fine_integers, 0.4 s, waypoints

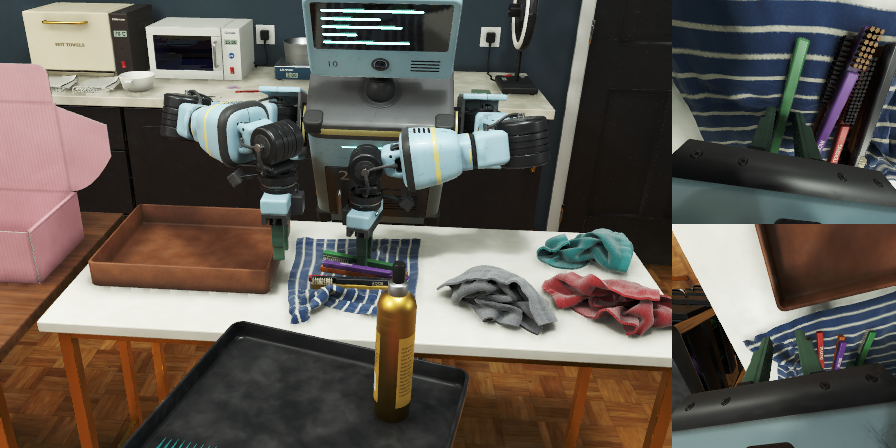R 584 -165 904, 1 1 -100, -100 0 -1, 31. L 446 -14 817, 1 1 -100, 97 -23 1, 24. Base. Camera 1674 38 1477, -90 -8 -43, -9 100 1
58431,-16534,90373,-22118,22122,-69,3098,44592,-1390,81709,-24609,-19521,-197,2371,0,0,0

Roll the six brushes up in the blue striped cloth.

58417,-16430,90372,-22149,22108,-79,3098,44590,-1385,81761,-24502,-19658,-184,1771,-2,5,1
